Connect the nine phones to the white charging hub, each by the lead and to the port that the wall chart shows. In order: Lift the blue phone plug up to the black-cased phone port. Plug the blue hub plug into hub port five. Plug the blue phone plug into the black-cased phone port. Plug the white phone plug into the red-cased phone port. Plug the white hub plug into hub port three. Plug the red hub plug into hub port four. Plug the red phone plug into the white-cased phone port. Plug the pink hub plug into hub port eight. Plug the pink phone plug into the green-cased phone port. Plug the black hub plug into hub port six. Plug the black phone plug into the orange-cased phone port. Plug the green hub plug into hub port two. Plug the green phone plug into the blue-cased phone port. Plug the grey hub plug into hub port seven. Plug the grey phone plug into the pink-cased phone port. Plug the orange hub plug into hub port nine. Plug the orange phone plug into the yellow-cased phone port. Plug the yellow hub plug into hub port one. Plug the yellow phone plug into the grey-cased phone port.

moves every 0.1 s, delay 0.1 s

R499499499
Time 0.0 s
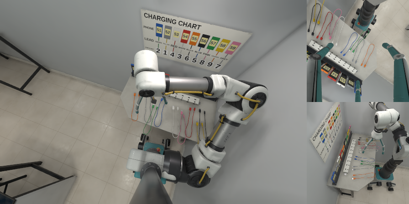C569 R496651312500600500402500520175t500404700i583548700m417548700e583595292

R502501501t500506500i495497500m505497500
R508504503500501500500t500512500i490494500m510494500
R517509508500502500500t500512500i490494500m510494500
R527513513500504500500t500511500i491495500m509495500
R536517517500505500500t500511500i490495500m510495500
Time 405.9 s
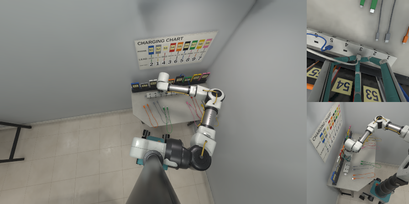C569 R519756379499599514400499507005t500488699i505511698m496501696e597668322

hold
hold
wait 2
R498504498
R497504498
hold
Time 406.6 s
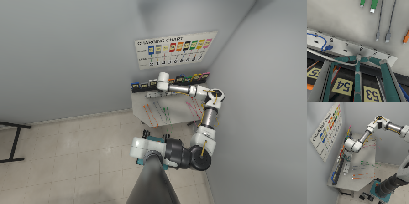C569 R520756379499599514400498507006t500488699i504511698m496501696e597669322

hold
R497504497
R496504497500499500500
hold
R496504497500498500500
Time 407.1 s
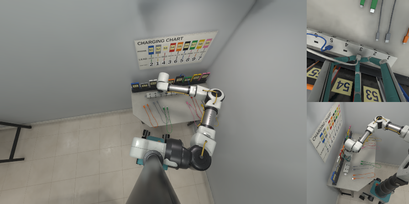C569 R519756379500599514400499507005t500488699i504511698m496500696e596669322

hold
R496505497
hold
hold
hold
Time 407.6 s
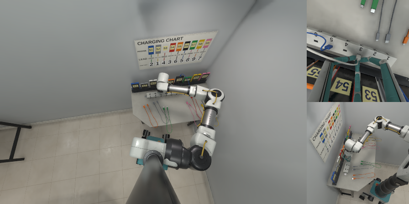C569 R519757379500599515400499505005t500488699i504511698m496500696e596669322

hold
hold
hold
hold
hold
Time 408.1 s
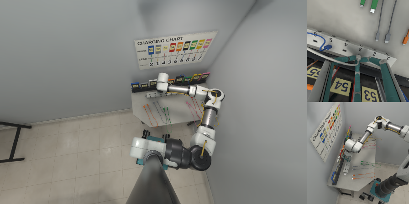C569 R519757379500599515400499505005t500488699i504511698m496500696e596669322

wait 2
Rt500517494i486483492m512495495
Ri485483492m513494494
R499504498
Rt500518494
hold
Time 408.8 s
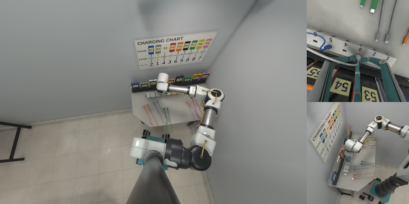C569 R519757379500599515400499505005t500488699i503511698m496500696e596669322

R499505498
hold
hold
hold
R498505498
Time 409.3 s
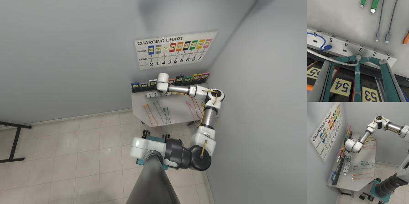C569 R519757379499599515400499505005t500488699i503511698m496500696e596669322

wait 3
R499506498
hold
R499506497499499500500
R499506497
R499506497499498500500
